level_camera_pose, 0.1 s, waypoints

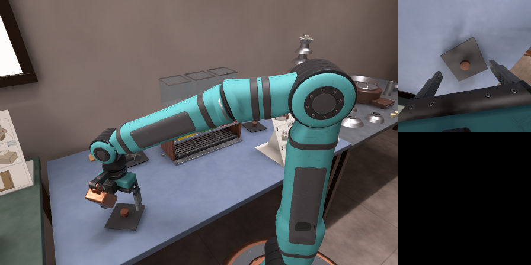R -260 593 565, 0 100 0, 94 0 -35, 110. Base. Camera 668, 0 50 86, 100 1 0
R435648391500600500594500465110 B500500500

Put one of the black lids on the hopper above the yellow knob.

R434651390500600500594500465110 B501500500
